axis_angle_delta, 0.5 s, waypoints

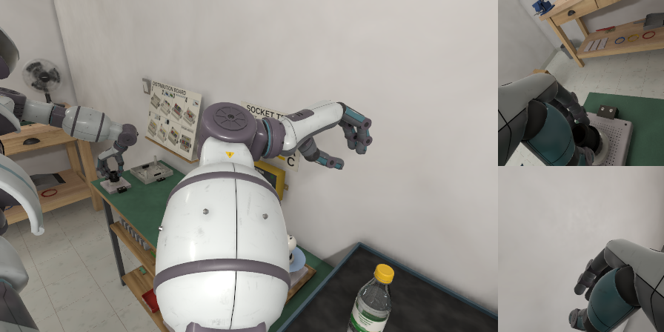R 649 -429 564, 71 -26 -65, 61 -23 76, 25, tips 22 35 153, 30 80 155, 6 81 155. L 452 701 74, 0 1 -100, 79 -61 0, 33, tips 21 -29 154, 34 -81 155, 9 -83 155. Base. Camera 190 -689 772, 57 69 -45, 78 -62 4

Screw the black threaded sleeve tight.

right position: 0.0 0.0 0.0; gripper: 2.5; thumb: 0.0 0.0 -0.1; index: 0.0 0.0 0.0; middle: 0.0 0.0 0.0
left position: 0.0 0.0 -0.1; rotation: 0.00 0.01 -1.00 29.5; gripper: 1.5; thumb: 0.2 -2.2 -0.5; index: -0.2 1.0 -0.3; middle: 0.0 0.7 -0.3
base: 0.0 0.0 0.0
